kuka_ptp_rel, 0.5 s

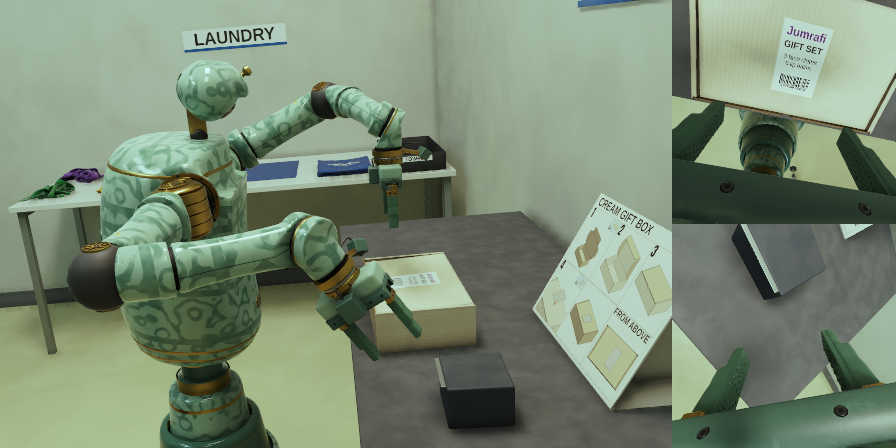R joints 102 104 -94 123 96 -69 -33, 419 -484 182, 57 0 -82, 80 -26 54, 71. L joints 124 12 -108 88 147 -97 99, 469 19 243, -1 0 -100, 0 -100 0, 110. Torso joints 334. Base. Camera 350 -1406 638, 0 96 -27, 100 -2 -8

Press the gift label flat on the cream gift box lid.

R: PTP_REL {A1 0.01, A2 -0.01, A3 0.01, A4 0.04, A5 -0.02, A6 -0.04, A7 0.07}
L: PTP_REL {A1 -0.57, A2 15.16, A3 1.39, A4 11.32, A5 -3.06, A6 -3.46, A7 -12.21}
